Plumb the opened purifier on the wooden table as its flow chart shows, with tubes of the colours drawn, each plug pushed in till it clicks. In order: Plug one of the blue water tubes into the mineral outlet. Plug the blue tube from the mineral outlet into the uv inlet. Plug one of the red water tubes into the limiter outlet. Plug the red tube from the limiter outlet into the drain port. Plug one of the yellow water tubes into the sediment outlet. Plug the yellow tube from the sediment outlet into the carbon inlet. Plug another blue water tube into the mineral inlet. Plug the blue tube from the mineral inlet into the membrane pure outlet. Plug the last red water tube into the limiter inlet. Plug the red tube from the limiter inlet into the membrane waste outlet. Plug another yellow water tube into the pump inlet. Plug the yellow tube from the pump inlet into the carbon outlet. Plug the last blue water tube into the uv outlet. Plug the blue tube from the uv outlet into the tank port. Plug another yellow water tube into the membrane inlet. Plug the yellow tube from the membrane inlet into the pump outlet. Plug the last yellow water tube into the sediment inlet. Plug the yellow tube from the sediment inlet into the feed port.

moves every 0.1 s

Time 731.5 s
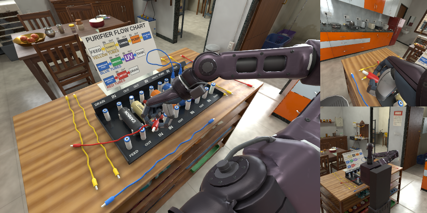C546 R495580309485588456405499530003t514527590i515548591m505537553r491536547l482535543e586532303 E459546

R495506518510496506500
R494508523514494507500
R494509525516494508500
R493509524517494508500
R493509524518494508500
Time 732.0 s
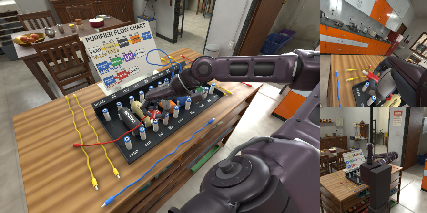C546 R492585322476594478404479517003t514527590i516547591m505537553r491536547l482535543e586538305 E459546

R493509524518495507500
R494509524518495506500t503520489i504482487
R494509523519496505500
R493509523519496505500
R493508523519497504500
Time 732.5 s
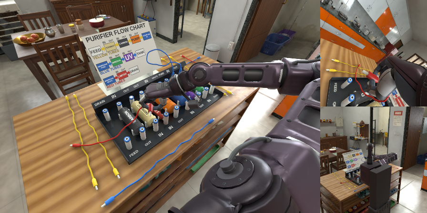C546 R489590336467594506406466500003t514527590i516548591m505537553r491536547l482535543e585543308 E459546

R494508524519497504500
R494509523520497503500
R494508522520498502500
R494509522520498502500
R494509522520498501500
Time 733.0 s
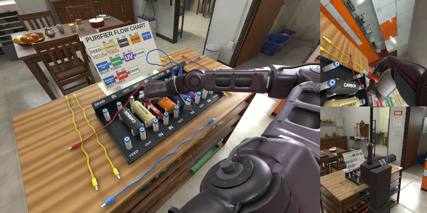C546 R486594349461584537408465483003t514527590i516548591m505537553r491536547l482535543e582548311 E459546

R494508522520499500500
R494508522520500500500
R494508521520500499500
R494508521520500498500
R494509521520500498500
